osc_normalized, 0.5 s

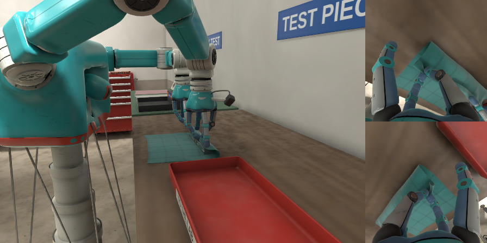R 443 -181 62, 0 -1 -100, -100 -3 0, 0, tips 0 -2 124, 76 0 122, 0 9 123, -84 0 118. L 413 38 61, 1 0 -100, 100 2 1, 0, tips 0 4 124, 75 0 122, 0 -6 123, -76 0 122. Base. Camera 346 -861 267, 6 97 -23, 100 -7 -3

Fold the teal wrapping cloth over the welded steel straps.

[-0.133, -0.015, -0.196, 0.000, 0.000, 0.000, 1.00, 0.000, -0.024, 0.023, 0.008, 0.000, -0.003, 0.000, 0.023, 0.036, -0.007, 0.000, -0.006, -0.138, -0.019, -0.197, 0.000, 0.005, 0.000, 1.00, 0.000, 0.027, 0.030, 0.009, 0.000, -0.008, 0.000, -0.020, 0.029, -0.007, 0.000, -0.005, 0.000, 0.000, 0.000]
